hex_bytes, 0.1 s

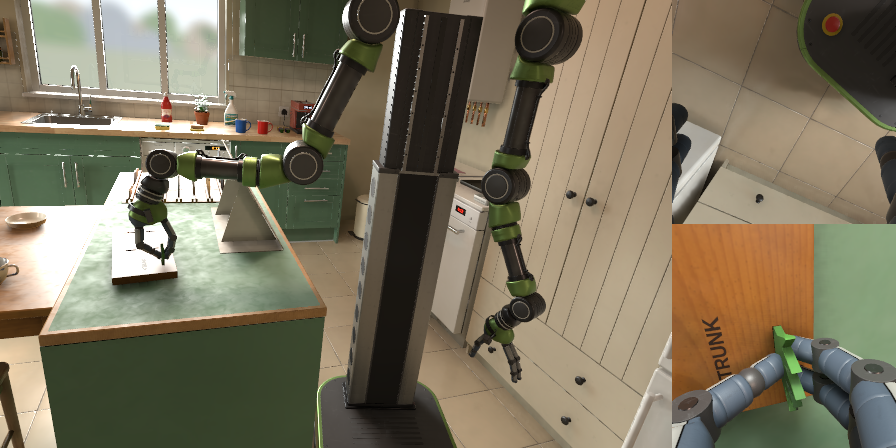R -413 497 1020, 24 97 3, 87 -23 44, 0, tips 0 -7 143, 12 9 147, -12 9 147. L 559 798 1069, 6 100 -7, -62 10 78, 126, tips 0 75 145, 12 -74 147, -12 -74 147. Base. Camera 1427, 3 34 94, 100 -9 0

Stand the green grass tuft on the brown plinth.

804803801800800800FFF8008008008007F37FE800800800800800800800800800000800800800800800800800800800800800800
